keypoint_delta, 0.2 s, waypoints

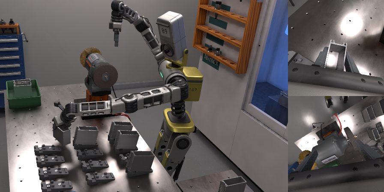R -125 516 1850, 0 100 0, 12 0 -99, 110. L -389 912 1494, -44 76 48, 74 0 68, 44. Base. Camera 1010, 3 42 91, 100 -8 0

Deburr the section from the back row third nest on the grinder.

R500500500 L528456460466473508484472519
